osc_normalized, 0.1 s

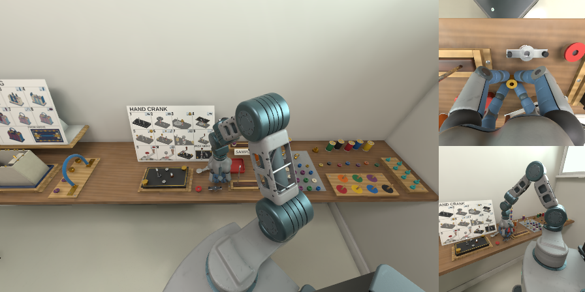R 364 -238 19, 0 0 -100, 100 4 0, 21, tips 0 -20 157, 20 0 157, 0 20 158, -20 0 158. Base. Head -43 45. Camera -1 107 742, 52 -48 -71, -68 -73 0

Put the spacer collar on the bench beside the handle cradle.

[0.000, 0.000, 0.000, 0.000, 0.000, 0.000, 0.55, 0.000, -0.019, 0.000, 0.018, 0.000, 0.000, 0.000, 0.019, 0.000, -0.018, 0.000, 0.001, 0.000, 0.000, 0.000, 0.000, 0.000]
